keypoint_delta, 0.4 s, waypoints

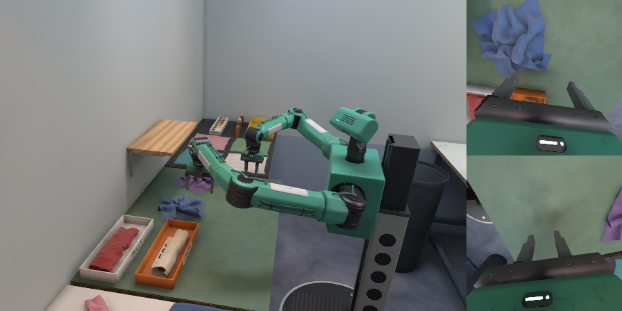R 129 839 1732, -1 100 -1, -97 -1 25, 40. L -112 809 1492, 0 100 1, 98 1 -18, 100. Base. Camera 1754, 2 39 92, 100 -5 0

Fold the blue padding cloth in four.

R500500499 L497501504501499497502499504 B501479520
